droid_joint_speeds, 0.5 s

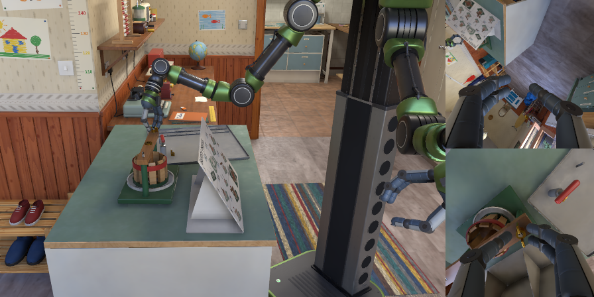R joints 32 29 83 34 -90 126, 613 -468 213, -1 -1 -100, -88 -47 1, 24, tips 0 -21 146, 12 20 147, -12 20 147. L joints 53 49 73 25 -103 -132, 569 629 393, 38 -66 -64, 30 75 -59, 30, tips 0 24 145, 12 -23 147, -12 -23 147. Torso joints 714. Base. Camera 1191 1014 790, -49 -78 -39, -85 52 2

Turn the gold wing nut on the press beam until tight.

[0.12, 0.01, -0.03, 0.04, -0.05, -0.10, 0.68, 0.000, -0.016, 0.000, 0.000, 0.015, 0.000, 0.000, 0.016, 0.000, 0.00, 0.00, 0.00, 0.00, 0.00, 0.00, 0.76, 0.000, 0.000, 0.000, 0.000, 0.000, 0.000, 0.000, 0.000, 0.000, 0.000, 0.000, 0.000, 0.000]
